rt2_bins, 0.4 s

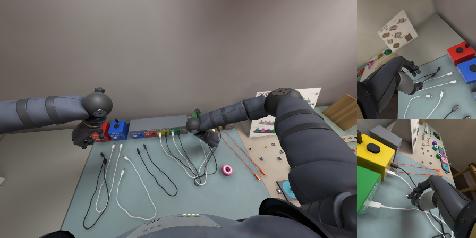R 447 -224 62, 10 -1 -99, -22 -98 -1, 5, tips 14 36 124, 24 56 126, 6 57 125, -10 43 56, -22 42 51. L 419 300 244, 5 1 -100, 17 -99 0, 24, tips 15 -27 124, 23 -66 125, 6 -67 125, -10 -40 66, -21 -39 60. Base. Head -7 50. Camera 126 -9 680, 64 -8 -77, -12 -99 0

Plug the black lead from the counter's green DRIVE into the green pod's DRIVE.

0 171 129 118 127 143 124 255 128 128 128 128 128 128 128 128 128 128 128 128 128 128 128 128 128 128 128 128 128 190 128 128 128 128 128 128 128 128 128 128 128 128 128 128 128 128 128 128 128 128
